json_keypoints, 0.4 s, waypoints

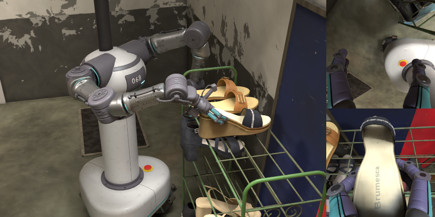R 519 -115 777, 51 58 -64, 75 -66 0, 40, tips 0 -28 95, 8 24 97, -8 23 96. L 220 240 488, 0 0 -100, 0 -100 0, 83, tips 0 50 96, 8 -49 97, -8 -49 97. Camera 981 -1048 1371, -51 71 -48, 82 57 -3
{"right": {"points": [457.4, -184.9, 853.1, 496.0, -95.4, 776.9, 541.2, -135.0, 777.0], "thumb": [0.0, -27.9, 95.0], "index": [7.6, 23.8, 96.6], "middle": [-7.6, 23.3, 96.1]}, "left": {"points": [220.5, 240.0, 608.1, 220.4, 188.4, 488.1, 220.4, 291.6, 488.1], "thumb": [0.0, 50.0, 96.0], "index": [7.6, -49.4, 96.7], "middle": [-7.6, -49.4, 96.7]}}

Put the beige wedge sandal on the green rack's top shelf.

{"right": {"points": [468.4, -170.1, 835.6, 510.8, -89.4, 754.4, 544.4, -119.5, 754.6], "thumb": [0.0, 8.5, 78.4], "index": [7.6, -6.1, 83.7], "middle": [-7.6, -7.1, 83.1]}, "left": {"points": [220.3, 240.0, 608.1, 220.3, 188.4, 488.1, 220.2, 291.6, 488.1]}}
